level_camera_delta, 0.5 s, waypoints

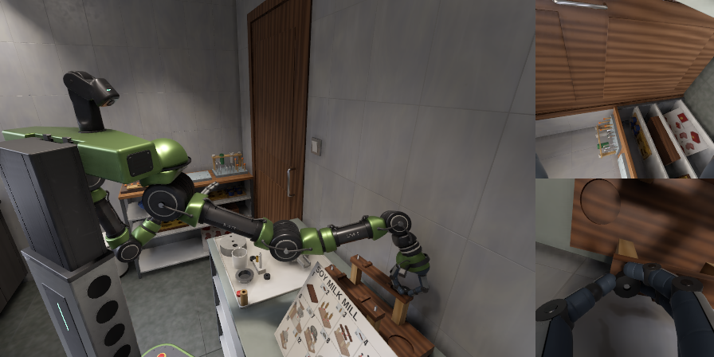R 440 632 629, 0 100 1, -73 -1 68, 14, tips 0 -17 143, 12 8 144, -12 21 147. L -304 614 1257, 66 33 67, -26 94 -20, 126, tips 0 103 127, 12 -102 129, -12 -102 129. Base. Camera 805, 0 36 93, 100 1 0

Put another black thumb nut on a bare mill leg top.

R501500500499542500499t500499500i500501501m500500500 L500500500500500500500t500500500i500500500m500500500 B500500500
